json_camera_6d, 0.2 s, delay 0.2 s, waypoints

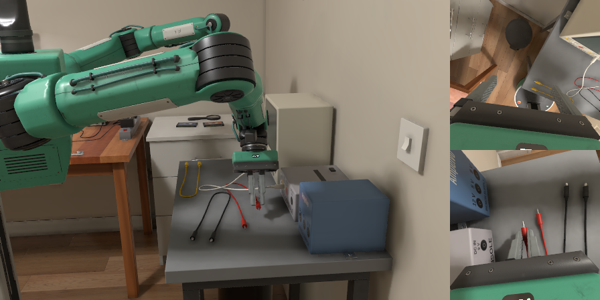R 80 124 995, 5 98 -21, -100 4 -4, 10. L -22 -223 1419, 2 95 30, 33 28 -90, 110. Base. Camera 470, -2 -95 -30
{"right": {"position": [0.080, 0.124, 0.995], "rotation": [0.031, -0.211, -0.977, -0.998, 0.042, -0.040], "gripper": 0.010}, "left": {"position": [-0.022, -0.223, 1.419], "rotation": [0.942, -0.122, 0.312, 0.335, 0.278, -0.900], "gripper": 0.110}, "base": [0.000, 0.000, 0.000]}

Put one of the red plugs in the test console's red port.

{"right": {"position": [0.080, 0.097, 0.997], "rotation": [0.283, -0.233, -0.930, -0.940, 0.127, -0.318], "gripper": 0.000}, "left": {"position": [-0.022, -0.223, 1.419], "rotation": [0.942, -0.123, 0.312, 0.335, 0.279, -0.900], "gripper": 0.110}, "base": [0.000, 0.000, 0.000]}
